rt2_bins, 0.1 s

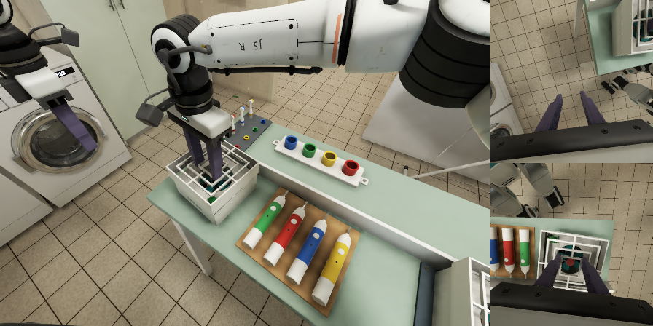R 444 110 961, 0 0 -100, 61 79 0, 51. L 475 400 1003, 0 0 -100, -59 -81 0, 45. Base. Camera 148 5 1322, 66 4 -75, 7 -100 0

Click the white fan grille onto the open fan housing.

0 128 128 126 128 128 128 173 128 128 128 128 128 128 165 128 128 128
